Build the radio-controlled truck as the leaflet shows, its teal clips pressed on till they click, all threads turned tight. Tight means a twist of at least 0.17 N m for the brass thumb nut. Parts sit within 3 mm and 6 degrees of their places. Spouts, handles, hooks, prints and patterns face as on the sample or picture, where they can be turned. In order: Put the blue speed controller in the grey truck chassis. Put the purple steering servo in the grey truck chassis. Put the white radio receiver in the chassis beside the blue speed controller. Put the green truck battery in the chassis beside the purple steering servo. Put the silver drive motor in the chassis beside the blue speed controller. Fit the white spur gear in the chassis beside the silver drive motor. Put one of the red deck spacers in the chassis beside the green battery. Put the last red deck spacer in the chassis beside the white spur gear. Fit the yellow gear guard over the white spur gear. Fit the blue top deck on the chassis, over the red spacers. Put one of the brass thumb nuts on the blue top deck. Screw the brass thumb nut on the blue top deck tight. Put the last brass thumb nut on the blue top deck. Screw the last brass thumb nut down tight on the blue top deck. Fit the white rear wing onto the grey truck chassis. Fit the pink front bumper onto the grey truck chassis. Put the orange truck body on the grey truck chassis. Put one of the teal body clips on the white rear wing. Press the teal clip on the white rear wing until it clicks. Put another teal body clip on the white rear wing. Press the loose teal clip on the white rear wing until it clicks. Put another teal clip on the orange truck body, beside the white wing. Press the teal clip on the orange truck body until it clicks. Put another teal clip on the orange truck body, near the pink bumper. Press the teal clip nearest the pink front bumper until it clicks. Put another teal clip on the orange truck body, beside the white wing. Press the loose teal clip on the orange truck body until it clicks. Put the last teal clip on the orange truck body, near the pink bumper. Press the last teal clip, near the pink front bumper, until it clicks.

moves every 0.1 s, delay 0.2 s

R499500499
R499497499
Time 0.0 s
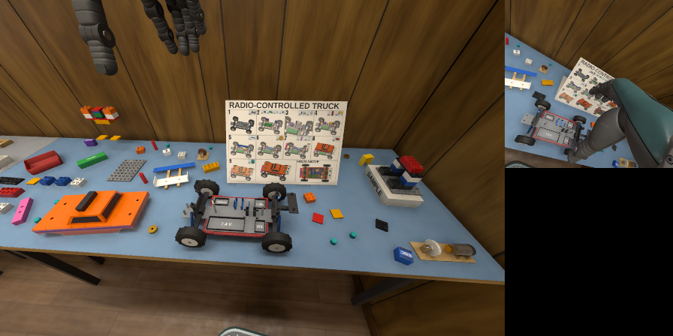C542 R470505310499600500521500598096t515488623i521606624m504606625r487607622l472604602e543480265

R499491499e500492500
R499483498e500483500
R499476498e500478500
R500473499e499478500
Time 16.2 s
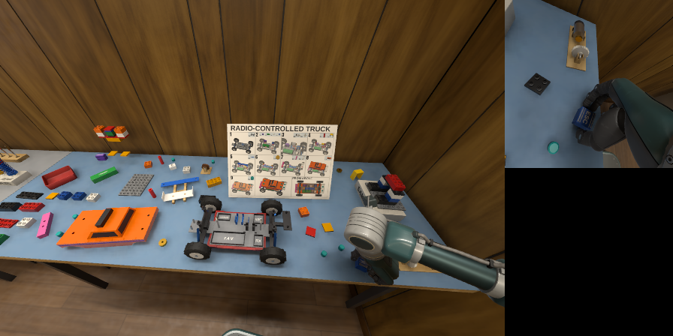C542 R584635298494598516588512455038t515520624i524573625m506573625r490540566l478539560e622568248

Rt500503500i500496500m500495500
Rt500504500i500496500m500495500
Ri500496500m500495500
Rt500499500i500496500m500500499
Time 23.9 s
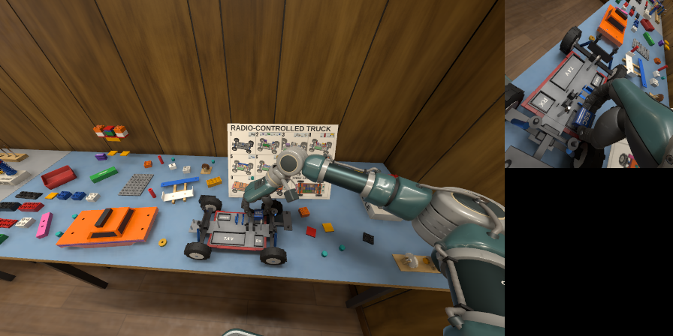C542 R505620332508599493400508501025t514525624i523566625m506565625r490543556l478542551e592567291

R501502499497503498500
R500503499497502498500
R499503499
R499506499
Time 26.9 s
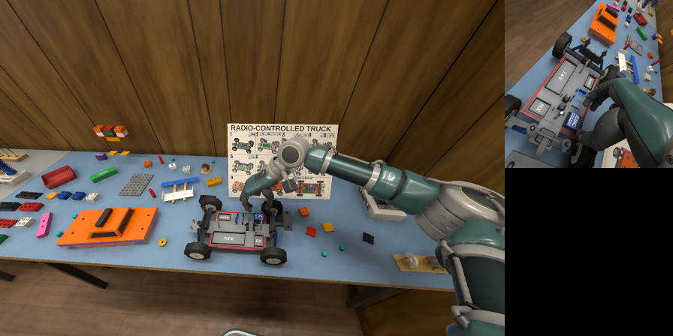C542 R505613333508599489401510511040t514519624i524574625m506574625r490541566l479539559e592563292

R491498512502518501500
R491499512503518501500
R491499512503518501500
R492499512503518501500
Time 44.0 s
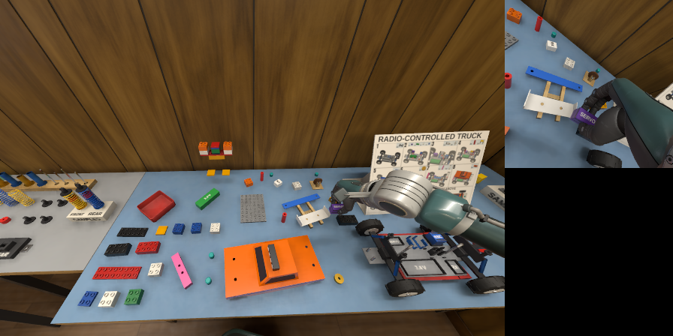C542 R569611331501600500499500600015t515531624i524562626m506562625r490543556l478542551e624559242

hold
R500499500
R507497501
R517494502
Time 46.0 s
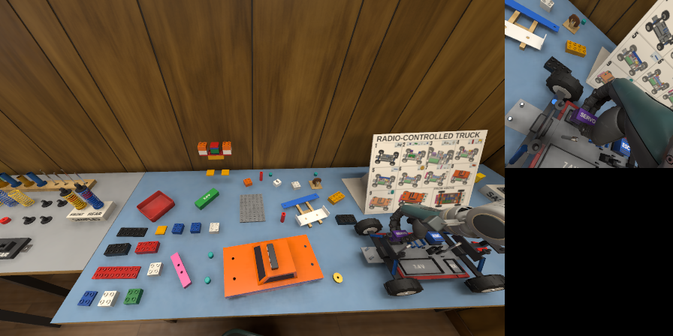C542 R611619312500599488497512599015t514531624i524561626m507562625r490543556l478542551e625556213

hold
Rt502516495
R498499500
hold
hold
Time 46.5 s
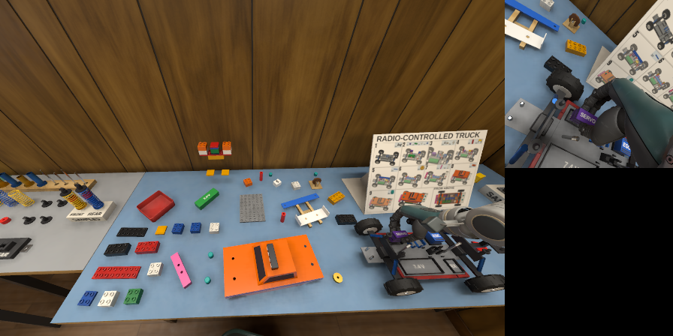C542 R611619312500599488497512599015t514531624i524561626m507562625r490543556l478542551e625556213

hold
R498500499500502501500
R498501499499504502500
R499503499
R499504499500501500500
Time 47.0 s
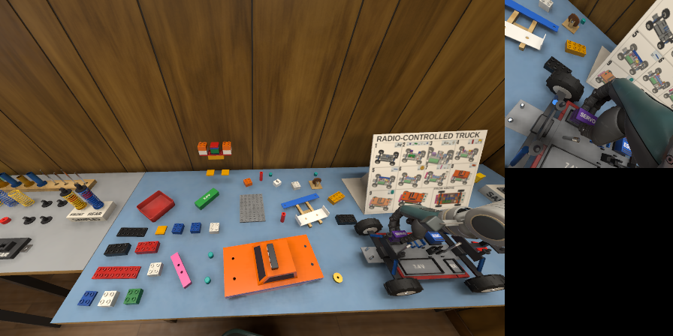C542 R611620313499599488499512599015t514531624i524561626m507562625r490543556l478542551e625556213

R499506499
R498507499
hold
hold
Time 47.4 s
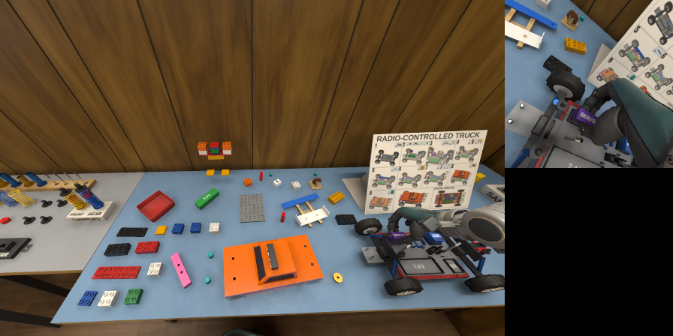C542 R611622312499599488500512599015t514531624i524561626m507562625r490543556l478542551e625556214

R499499499
hold
Rt502513497i499492498m499493498
Rt501504499i500497499m500498499
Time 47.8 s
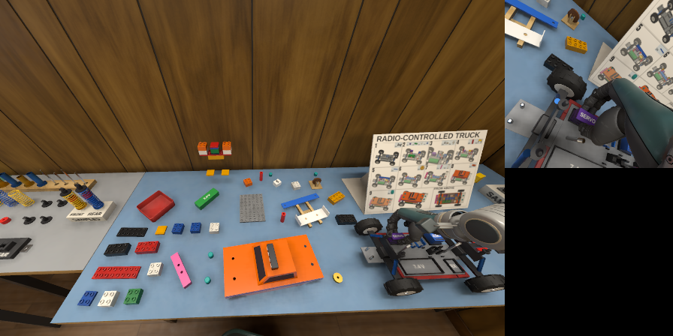C542 R611623312499599488500512599015t514531624i524561626m507562625r490543556l478542551e625557214

Rt500499500i500501500m500501500
Rt500499500i500502500
Rt500499500i500502500m500502500
Rt500498500i500502500m500502500
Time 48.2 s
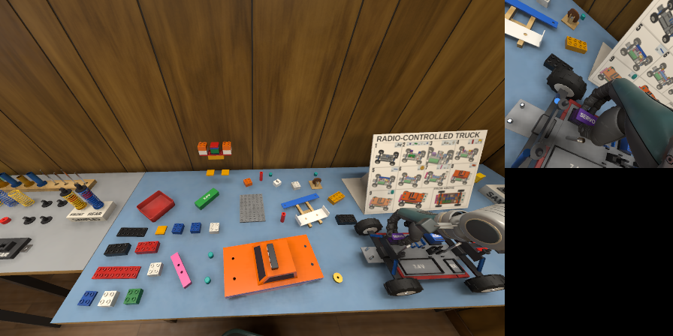C542 R611623312499599488500512599019t514529624i524562626m506563626r490543556l478542551e625557214

Rt500495500i500506500m500505500r500499501l500499501
Rm500505500r500500503
Rt501497500r500499505l501498505
Rr500497505l501499504
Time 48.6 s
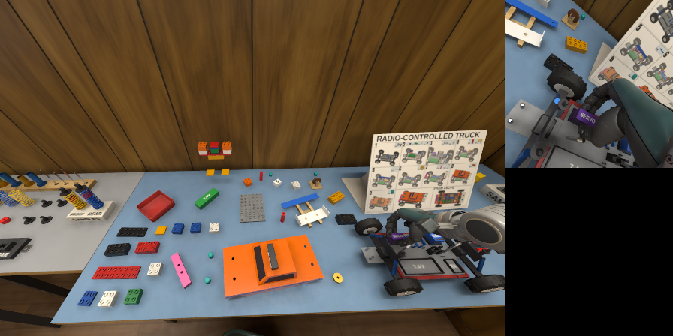C542 R611623312499599488500512599026t514526625i524567626m506567626r490543556l478541551e625557214

Rr500498505
Rr500500503l501499503
Rr500501503
Rr500500502l500499503
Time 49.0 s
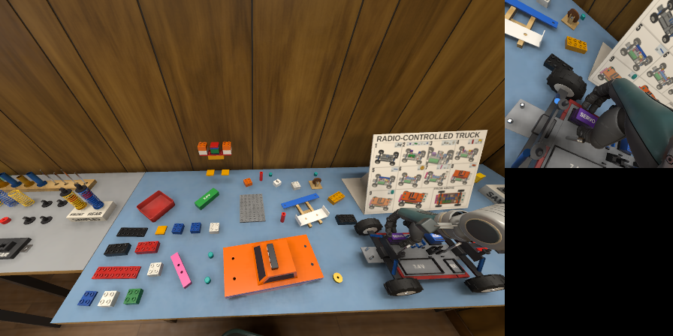C542 R611623312499599488500512599030t515524624i524569626m507569626r490540563l478540556e625557214

R499498500r500500502l500500502
R499491500r500499501
R498483499
R498474499
R497469501
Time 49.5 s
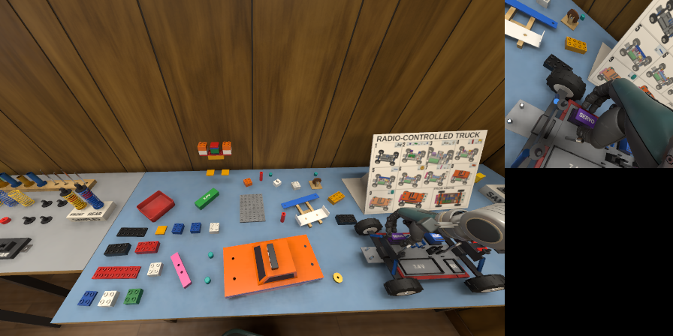C542 R611622313499599488500512599030t515524624i524569626m507569626r490541566l479539559e625556214

R486470510501497499500
R473477520501494498500
R463489529502492496500e503501535
R458499533502491496500e502501541
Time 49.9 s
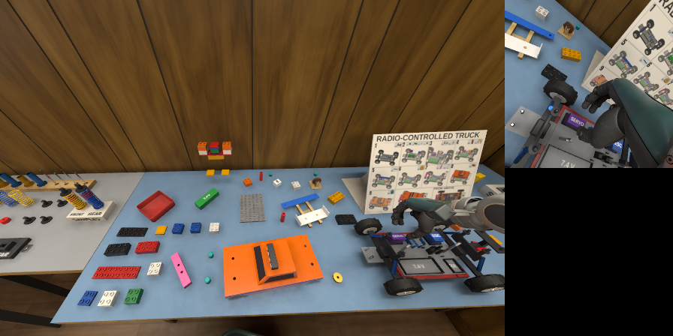C542 R609610314499599488499512599030t515524624i524569626m507569626r490540566l479539559e625556215

R456505533503491496500e500501543
R457507533503491497500
R457508532503491497500
R457510532503491497500
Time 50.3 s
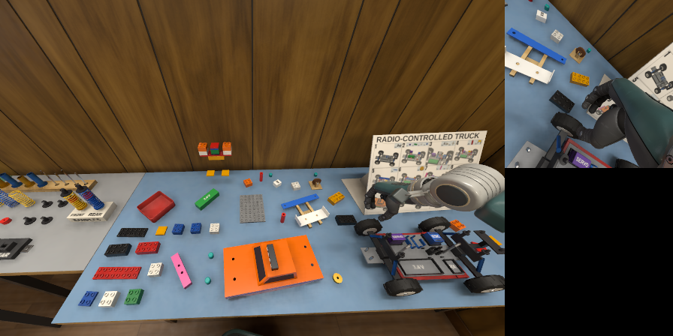C542 R593609327505599491488509599030t515524624i524569626m507569626r490540566l479539559e625557231

R457510532504491497500
R457510533504491497500
R457510532504491497500e484506542
R457510532504491497500e480505543
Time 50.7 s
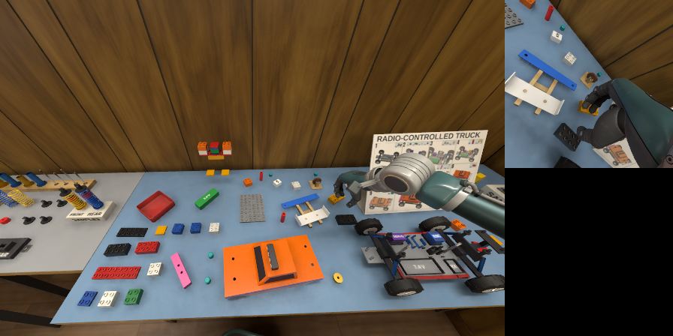C542 R576612341511599496475506597030t515524624i524569626m507569626r490540566l479539559e622559250

R458509532504491497500e478505541
R458510532504491498500
R458510532504491498500
R458510532505491498500
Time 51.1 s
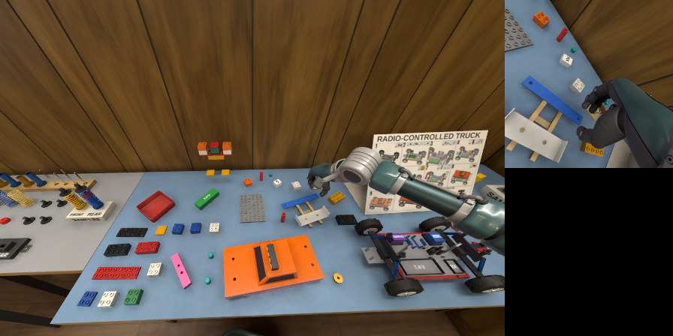C542 R558617355515599503463503593030t515524624i524569626m507569626r490540566l479539559e614561268

R457510532505491497500
R458511532504491498500
R462513528504492498500e469508527
R469515523504493499500e473508521
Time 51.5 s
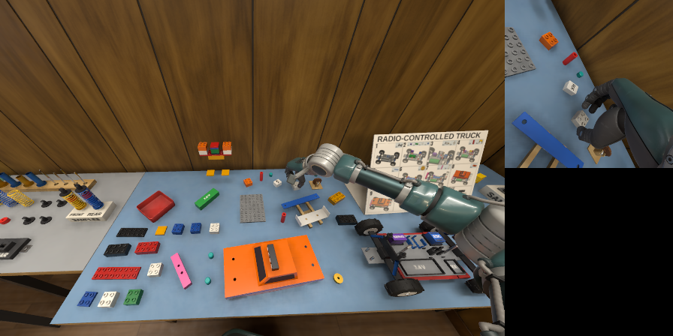C542 R541621369517598511451499587030t515524624i524569626m507569626r490540566l479539559e602565283

R480515514503495499500e481507514
R489515507
R496509502
hold
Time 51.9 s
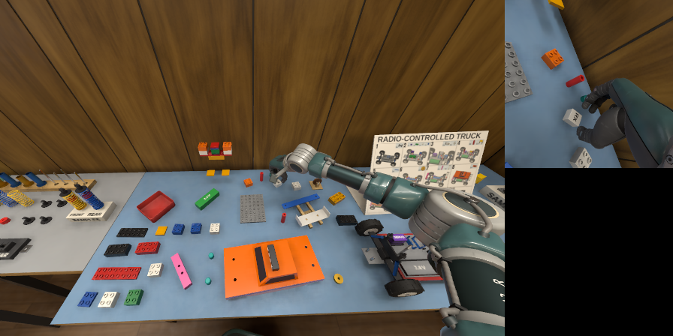C542 R529628379518597516442497582030t515524624i524569626m507569626r490540566l479539559e591568292

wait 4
R499500499
hold
hold
hold
R499505498t500495500i500504500m500505500
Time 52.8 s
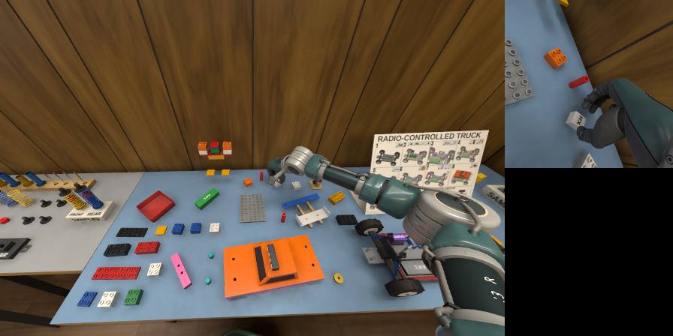C542 R528630380518597517442497581030t515524624i524569626m507569626r490540566l479539559e589570293

R499511498i500505500
R499514498500499500500t500495500
R499512499
hold
R499502499
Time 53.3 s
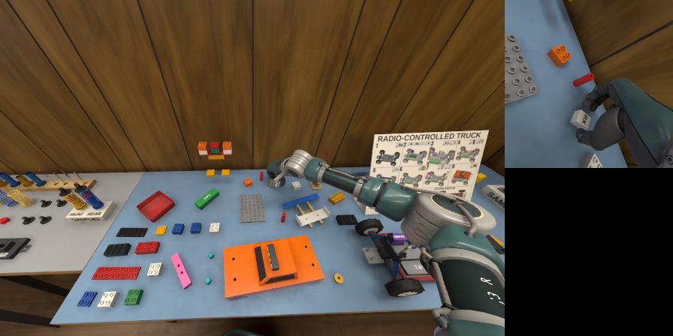C542 R528634380518597517442497581039t515520624i524574626m507574626r490540566l479539559e589572292

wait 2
Rt500507500i500492500m500494500
hold
Ri500492500m500494500
Rt500505500i500492499m500494499
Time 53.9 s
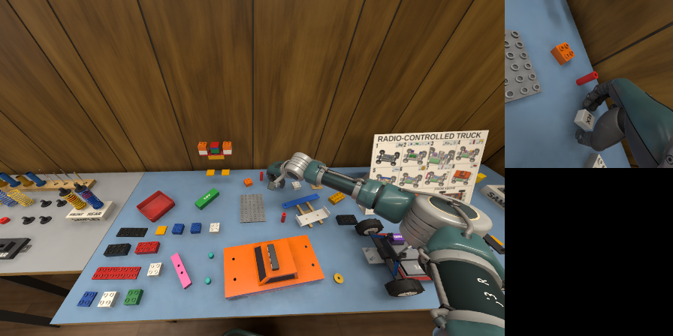C542 R528635380518597517441497581038t515520625i524573626m507573626r490540566l479539559e589573292

Rt500504500i500492500m500494500
Rt500505500i500493500m500494500
Rt501500500i500499500m500495500
Rt501506499i499496499m500498499
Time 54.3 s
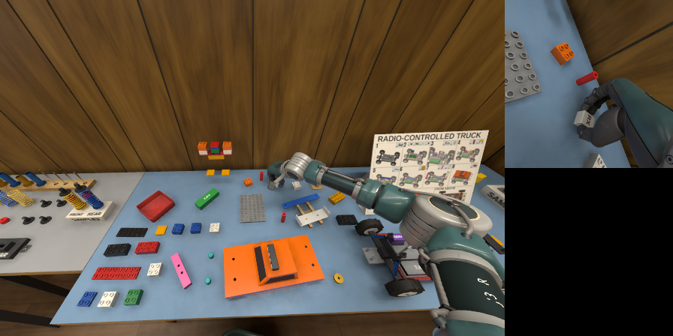C542 R528635380518597517441497581022t515527625i524563626m507565625r490540566l479539559e589573292

Rt501513496i498493497m499496497r500501498l500501498
Rt502520494i498490496m499494496r500500497l501500497
R499496499m499493497l501501497
R499488499t502519495i498489497r500500497l501501498
